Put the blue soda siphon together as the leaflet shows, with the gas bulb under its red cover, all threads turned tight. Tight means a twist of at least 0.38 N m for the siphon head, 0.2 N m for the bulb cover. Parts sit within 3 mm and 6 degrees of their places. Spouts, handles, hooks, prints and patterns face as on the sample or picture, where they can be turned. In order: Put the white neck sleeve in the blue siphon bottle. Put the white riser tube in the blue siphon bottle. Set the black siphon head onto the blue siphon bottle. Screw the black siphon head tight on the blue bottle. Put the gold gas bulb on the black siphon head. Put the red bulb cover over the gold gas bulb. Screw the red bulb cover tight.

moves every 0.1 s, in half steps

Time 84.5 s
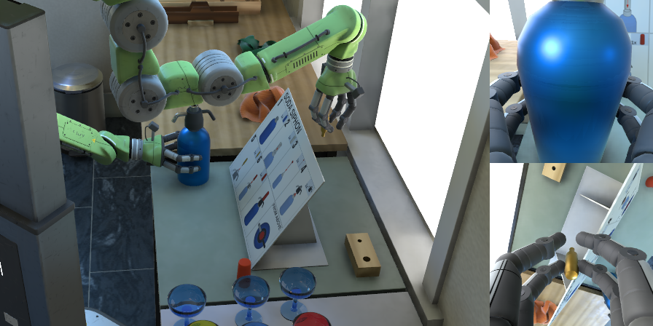C536 R564729615499600500415499448010t518487646i518513646m482514647r482486647e494687589 L481792667599509511512500401081t518550647i518453647m482451646r482550646e374731631

R518498556500492497500 L505498535500492500500 B485507482
R518498556502494499500r500515494 L505498535500492500500 B485508482
R519496558502492499500m500485494 L507498537500492500500 B485508482
R519496558502492499500 L505498535500494500500 B485508482
R516498557502494499500r500516494 L505498535500494500500 B485508482
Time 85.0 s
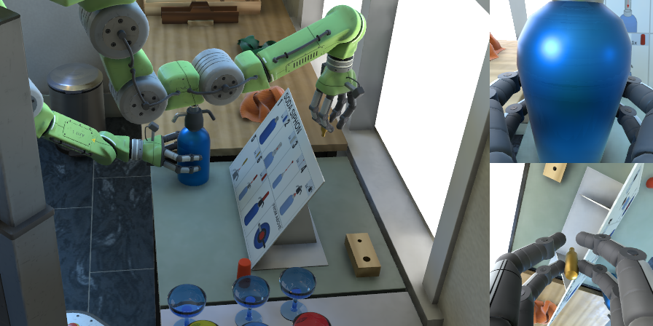C536 R564729615500600500415500447010t518487646i518513646m482514647r482486647e494685587 L481792667599509511511500401081t518550647i518453647m482451646r482550646e374730631

R515498556502494499500 L505498535500492500500 B485508482
R515496553502492499500 L504498534500492500500 B486508483
R516496550500492497500 L505498531500492500500 B487507484
R515496548499494498500 L505498531500494500500 B488506485
R514496544500496500500 L504498529500494500500 B488506486
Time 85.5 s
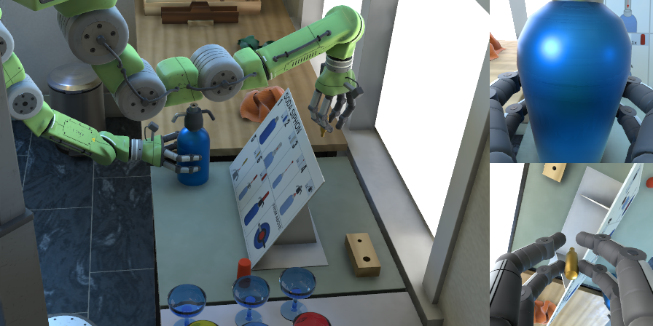C536 R563729615500600499415500447010t518487646i518513646m482514647r482486647e494682585 L481792667599509511512500401081t518550647i518453647m482451646r482550646e374730632

R513498540502496499500m500484493r500517493 L504498527500494500500 B489506487
R510498535502496499500 L503498522 B490505489
R508496531502496499500 L501498519500496500500 B492504490
R507496527502496499500 L500498514 B493503492
R504498519 L501498512500498500500 B495503493
